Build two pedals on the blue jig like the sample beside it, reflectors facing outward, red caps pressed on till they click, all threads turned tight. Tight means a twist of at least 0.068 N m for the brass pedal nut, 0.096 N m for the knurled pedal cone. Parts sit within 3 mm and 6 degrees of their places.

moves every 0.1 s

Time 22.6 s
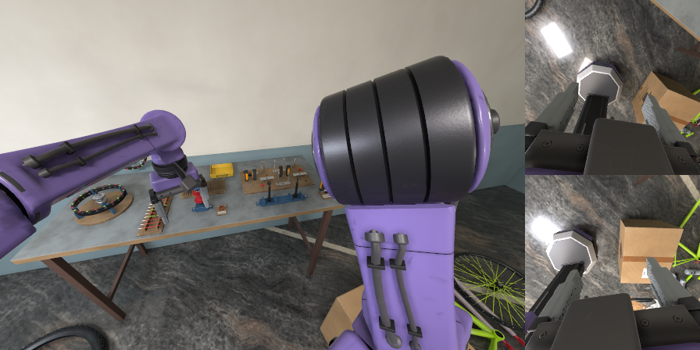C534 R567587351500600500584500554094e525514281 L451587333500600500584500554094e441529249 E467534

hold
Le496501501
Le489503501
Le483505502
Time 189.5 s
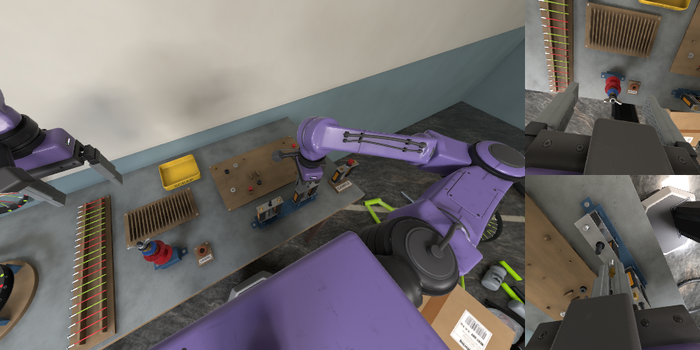C555 R533623325499600500512500401009e614571304 L412579296500600500589500545094e399516213 E473555

hold
hold
hold
hold
R500502501
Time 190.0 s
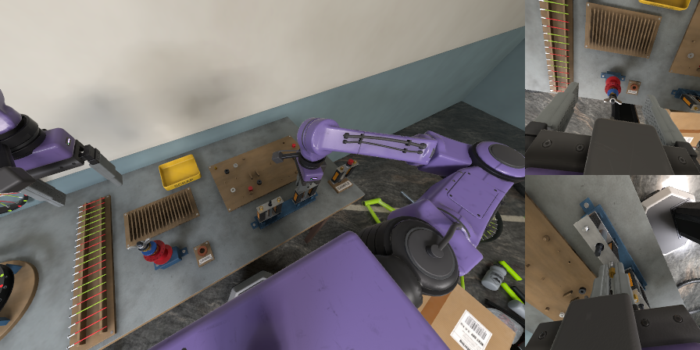C555 R533623325500600500513500401009e615572304 L412579296500600500589500545094e399516213 E473555

R501504502
R501506502
R501508501
hold
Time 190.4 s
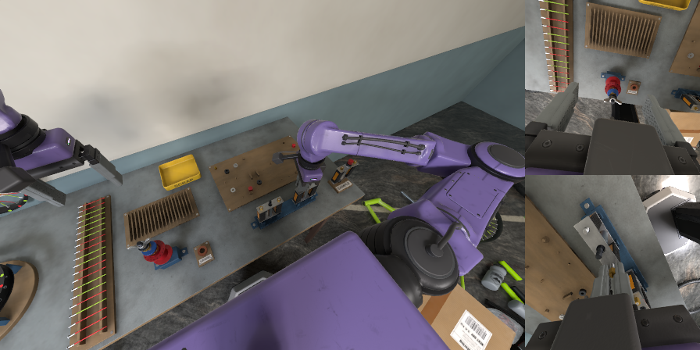C555 R533625325499600499513500401009e615572304 L412579296500600500589500545094e399516213 E473555

R500504500
hold
hold
hold
R500504500
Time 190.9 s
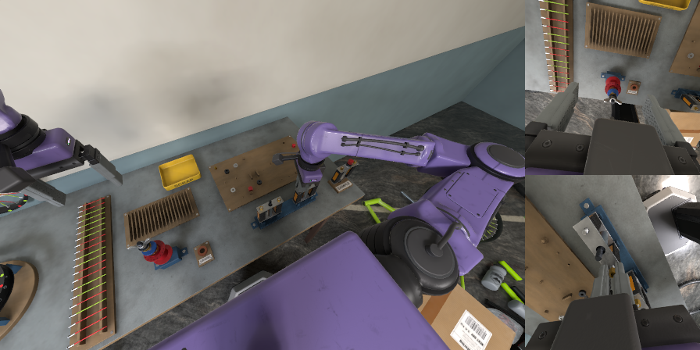C555 R533626325500600500513500401009e615572304 L412579296500600500589500545094e399516213 E473555

R500507500500504500500
R500507500500524500500
R500504500500547499500
R500501500500566499500
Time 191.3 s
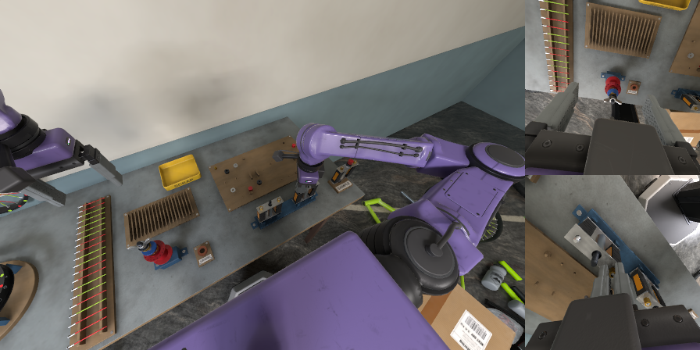C555 R533627326500600500483500401009e615572304 L412579296500600500589500545094e399516213 E473555

R500501500500575499500
R500501500500578500500
R500501500500579500500
R500501500500580500500
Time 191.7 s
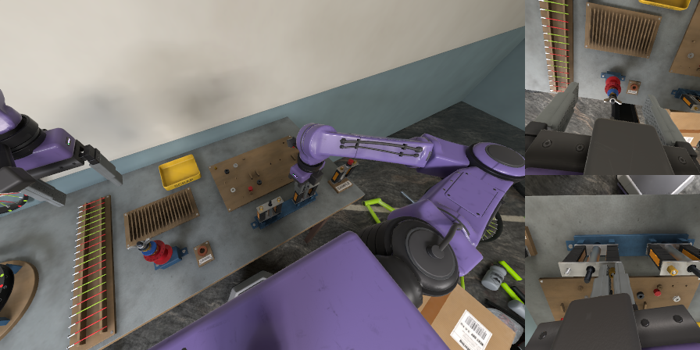C555 R533627326500600500415500447009e615572304 L412579296500600500589500545094e399516214 E473555

R500501500500580500500
R501501500499580500500
R501501500499580500500
R501501500499580500500
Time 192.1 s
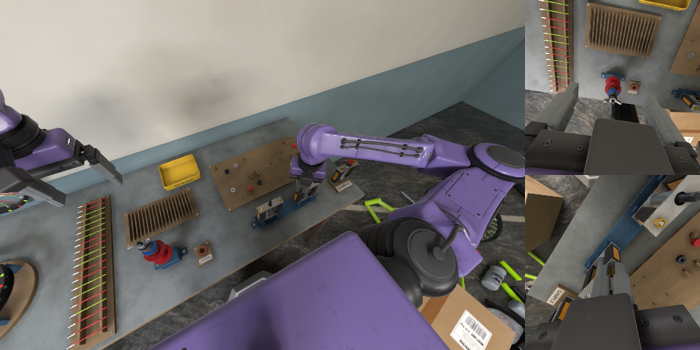C555 R534627326499600500405499531009e615572303 L412579296500600500589500545094e399516214 E473555

R500501499499580499500
R500501499499580499500
R500501499499580499500
R500501499500579500500
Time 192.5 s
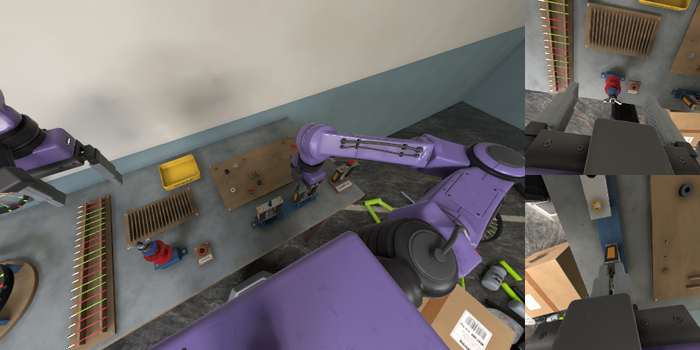C555 R534627326500600500463500593009e615572303 L412579296500600500589500545094e399516213 E473555

R500501499500579500500
R500501499500580500500
R500501499499580500500
R500501499499580500500
